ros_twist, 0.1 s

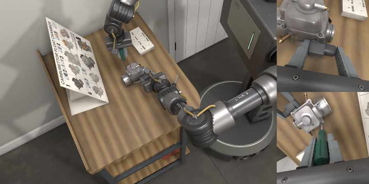R 608 -157 964, 0 0 -100, 99 -11 0, 20. L 523 -86 834, 19 -79 -58, -97 -24 0, 50. Base. Camera 623 654 1989, -3 -50 -86, -96 26 -12

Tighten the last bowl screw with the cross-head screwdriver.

right_twist: {linear: {x: 0.001, y: 0.002, z: -0.019}, angular: {x: 0.00, y: 0.00, z: 0.00}}
right_gripper: {position: 0.010}
left_twist: {linear: {x: 0.000, y: 0.000, z: 0.000}, angular: {x: 0.00, y: 0.00, z: 0.00}}
left_gripper: {position: 0.041}
cmd_vel: {linear: {x: 0.000, y: 0.000}, angular: {z: 0.00}}
